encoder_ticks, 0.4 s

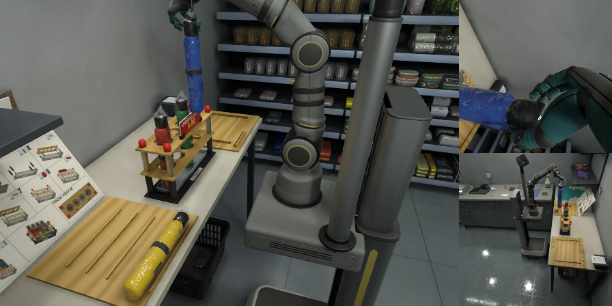R joints 4 -6 11 68 -43 83 -3, 416 -86 1392, -8 -65 -76, 98 -18 5, 48, tips 13 8 104, 18 68 106, 3 70 105. Torso joints 581. Base. Camera 15 769 1524, 27 -82 -51, -95 -31 -2
2088,1985,2178,2824,1556,2996,2012,48,13,8,104,18,68,106,3,70,105,581,0,0,2048

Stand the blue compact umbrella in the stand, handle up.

2159,2016,2061,2792,1657,2887,1877,34,13,25,102,18,58,104,4,64,104,581,0,0,2048
